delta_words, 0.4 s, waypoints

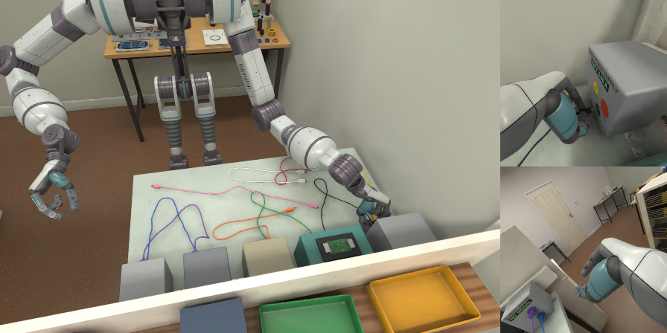R -533 782 471, 66 44 -62, -68 -1 -73, 12, tips 22 35 153, 23 80 155, 8 55 93. L 475 906 514, 8 88 -46, -97 -5 -26, 0, tips 26 -43 133, 27 -70 136, 9 -56 78. Base. Camera 943, 3 76 65, 100 -4 0

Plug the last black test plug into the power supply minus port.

R down 1 tipaway 0 open 1t500499501i500501500m500500500 L right 2 down 2 near 6 tipaway 1t501490496i502510494m500500500 B500500500
